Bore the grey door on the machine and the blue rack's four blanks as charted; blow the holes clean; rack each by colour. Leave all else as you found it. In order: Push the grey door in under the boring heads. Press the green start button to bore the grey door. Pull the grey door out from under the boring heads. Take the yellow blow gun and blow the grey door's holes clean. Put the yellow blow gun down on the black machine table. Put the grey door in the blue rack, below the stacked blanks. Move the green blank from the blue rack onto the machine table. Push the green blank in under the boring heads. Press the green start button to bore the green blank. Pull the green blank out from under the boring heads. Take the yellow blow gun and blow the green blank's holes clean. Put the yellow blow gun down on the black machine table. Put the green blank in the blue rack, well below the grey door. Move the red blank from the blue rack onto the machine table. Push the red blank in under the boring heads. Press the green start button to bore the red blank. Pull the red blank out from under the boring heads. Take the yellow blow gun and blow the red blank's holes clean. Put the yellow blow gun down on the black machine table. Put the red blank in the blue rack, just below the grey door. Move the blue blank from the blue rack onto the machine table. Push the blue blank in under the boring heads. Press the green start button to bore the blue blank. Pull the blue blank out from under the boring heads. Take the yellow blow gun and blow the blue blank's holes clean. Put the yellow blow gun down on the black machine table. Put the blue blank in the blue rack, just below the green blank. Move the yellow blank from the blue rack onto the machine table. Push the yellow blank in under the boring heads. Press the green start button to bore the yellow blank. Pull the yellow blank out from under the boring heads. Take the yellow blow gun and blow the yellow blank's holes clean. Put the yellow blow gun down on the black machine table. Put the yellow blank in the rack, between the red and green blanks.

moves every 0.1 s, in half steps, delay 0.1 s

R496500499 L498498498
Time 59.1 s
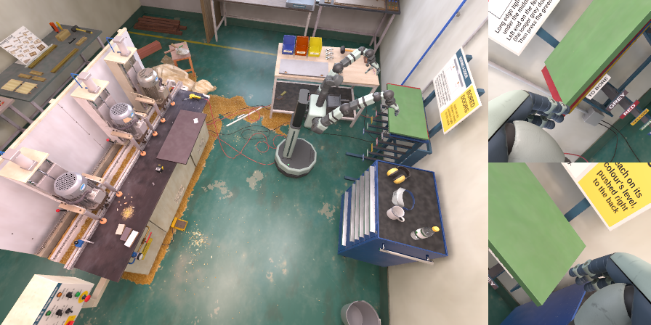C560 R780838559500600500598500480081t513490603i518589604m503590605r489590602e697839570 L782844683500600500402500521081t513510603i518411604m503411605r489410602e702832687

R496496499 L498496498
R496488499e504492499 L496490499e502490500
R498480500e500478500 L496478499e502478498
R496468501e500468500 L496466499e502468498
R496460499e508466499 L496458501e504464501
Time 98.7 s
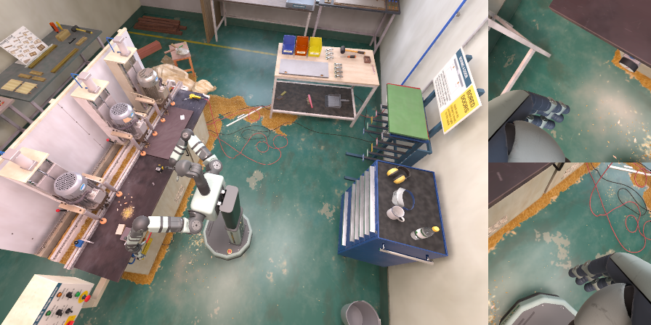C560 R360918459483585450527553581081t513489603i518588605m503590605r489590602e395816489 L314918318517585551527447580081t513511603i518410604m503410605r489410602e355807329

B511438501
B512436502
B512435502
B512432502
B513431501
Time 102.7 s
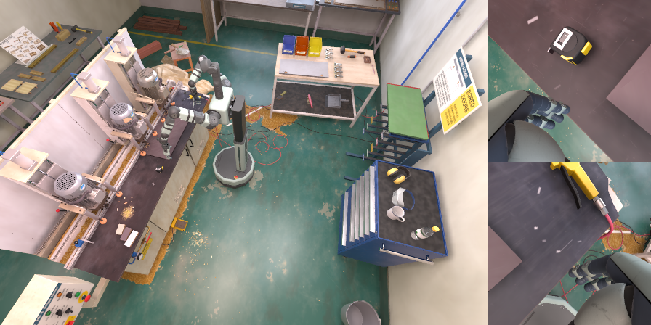C560 R367918661485585449524553581081t513489603i518588605m503590605r489590602e400816696 L325918519515585551524447581081t513511603i518410604m503410605r489410602e366807534

R475516506 L479516506
R455528510500498500500 L461528509500498500500
R437538513 L445538511
R425546515500498500500 L435546513500498500500
R424548517500498502500 L433548513500496502500
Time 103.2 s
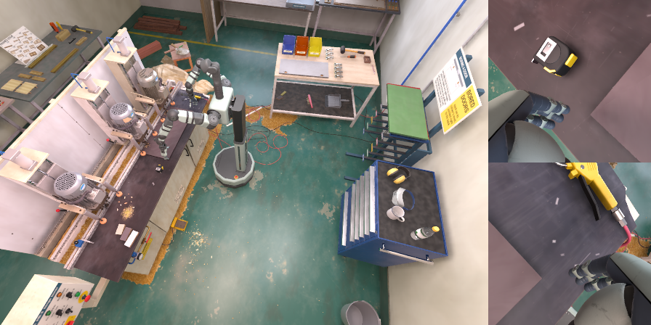C560 R355926664486585449523553582081t513489603i518588605m503590605r489590602e395821692 L315925521515585551523447581081t513511603i518410604m503410605r489410602e361816535

R428548516500498502500 L440548514
R439544510 L450546515
R458542505500498502500 L466542512
R476538500 L484538511
R488528492 L497528517498498502500
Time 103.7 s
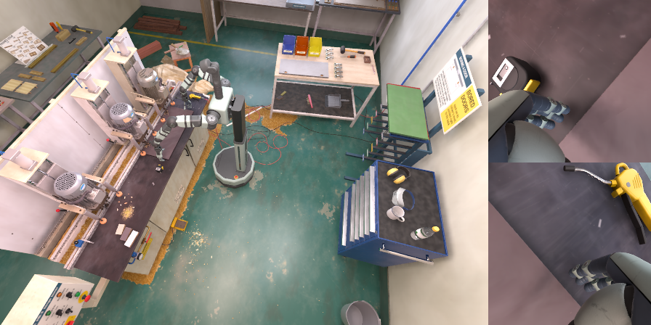C560 R338939667487585449521553582081t513489603i518588605m503590605r489590602e385833684 L301939525514585552522447582081t513511603i518410604m503410605r489410602e355835535

R495518483 L506518521
R498510476 L508508525500500500500
R497504472 L513506530
R495500472 L515506530
R497500468 L515506530i500502501
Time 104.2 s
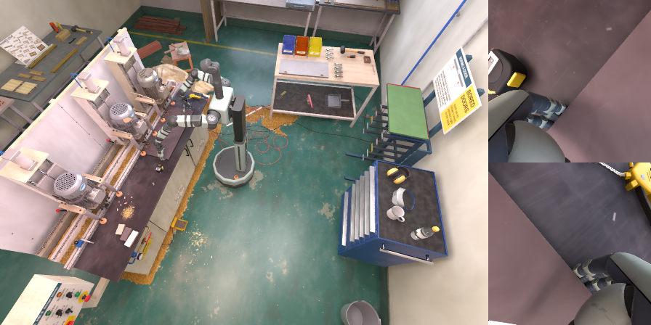C560 R336942662486586450522552583081t513489603i518592603m503592604r489591602e382838679 L301941530513586550522449583081t513511603i518408603m504407604r489408602e354838538

R505500469i500496502 L521506527m499505501r500503501
R515498467m500493502r500495502 L530504521i500507503m499507502r500506502
R529498467i499491504m499490503r500493502 L543504517i499510504m499510503r500508502
R543498466i499488505m499487504r500491503 L555504513i499512504m498512503r500509503
R555498464i498486505m498485504r499489503 L564504509i499513505m498513504r500510503
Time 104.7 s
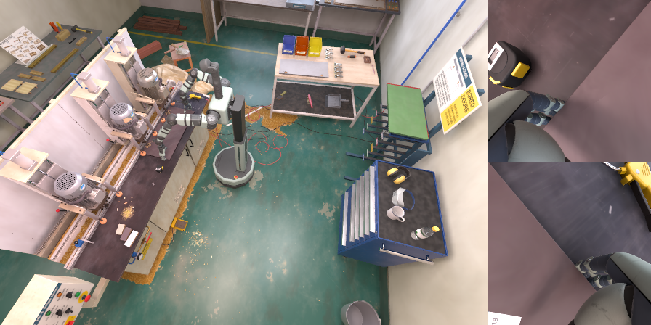C560 R339942660487587452522550584081t513489603i519597601m504598603r490596600e381836678 L305941530512587548522450584081t513511603i519404601m505403603r490404600e354834540

R559498464i498485506m498484504r499488504 L568504509i498514505m498515504r500511503
R558500462i498484506m498483504r500488504 L570504508i498516505m498516504r500512503
R558498462i499483505m499482503r500488504 L571504510i499517506m498517504r500513504e506480497
R558498460i499483505m499482503r500487503 L571504510i499517505m498518503r500513504
R558498460490502502500i499483505m499482502r500488503e509506519 L571502512510502496500i499518506m499519503r500514504
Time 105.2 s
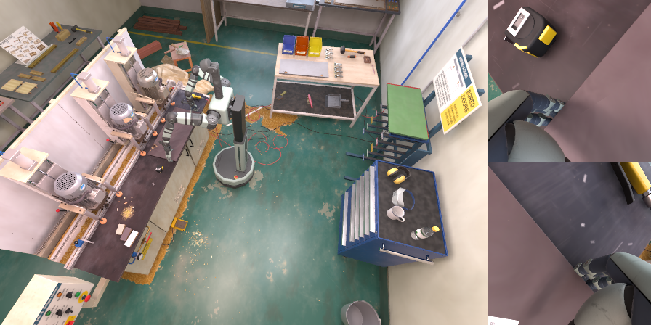C560 R356942656487587452522549584081t513489603i517593603m503594604r489592602e385833684 L321941526512587548522451584081t513511603i518405602m504404604r489406601e356826538

R560498457i500483505m499482502r501488503 L571502514i499519506m499520503r500515504
R560498457m500482502 L572502516i499520506m499521503
R553498456i500484504 L570502516i499521506m499522503r501515503
R547498457i499483504m500482502 L564502519r501515503
R536498461 L549502524i500521505m500522502r501515503
